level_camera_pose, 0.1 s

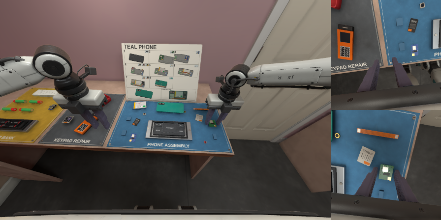R 238 453 327, 0 100 0, 100 0 -4, 45. L -261 376 255, 0 100 0, 100 0 -5, 36. Base. Head 0 48. Camera 472, 0 74 67, 100 0 0
R560613332500600500600500496045 L435594314500600500600500495036 B500500500 E500500

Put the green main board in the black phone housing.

R560613332500600500600500496031
